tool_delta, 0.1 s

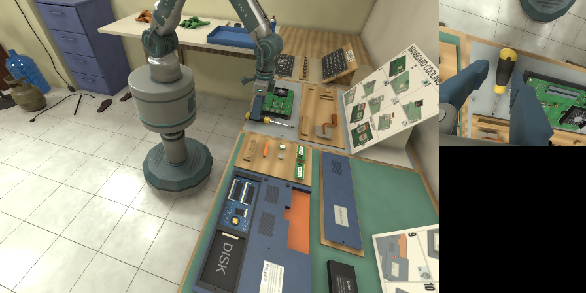R 167 501 700, 1 100 -1, 33 1 94, 45. Base. Camera 1360, 1 72 70, 100 -2 0

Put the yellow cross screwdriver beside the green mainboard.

R499501516499500500498
